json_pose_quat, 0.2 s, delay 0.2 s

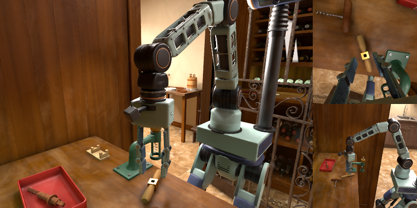R 518 31 65, 0 0 -100, 46 -89 0, 47. Base. Camera 821 350 338, -69 -69 -23, -71 71 0
{"arm": {"position": [0.518, 0.031, 0.065], "rotation": [0.001, 0.971, 0.239, 0.002], "gripper": 0.047}, "base": [0.000, 0.000, 0.000]}

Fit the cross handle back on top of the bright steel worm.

{"arm": {"position": [0.519, 0.030, 0.056], "rotation": [0.001, 0.971, 0.240, 0.004]}}
